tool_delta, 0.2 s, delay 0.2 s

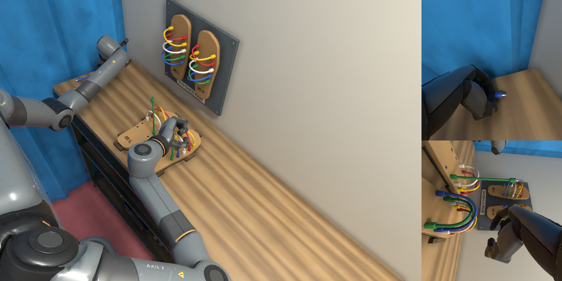R 19 641 569, 78 50 38, -25 -31 92, 8, tips 17 29 107, 26 64 109, 6 44 75, -13 41 67. L -350 777 1048, 27 94 19, 84 -13 -53, 0, tips 18 -37 107, 24 -51 108, 6 -44 71, -13 -40 63. Base. Camera 779, 12 75 65, 99 -15 0

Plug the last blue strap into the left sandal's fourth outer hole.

R500500500500500500501t500500500i500500500m500500500r500499500 L507503480500500500500t502485492i499514491m500500496r500500496
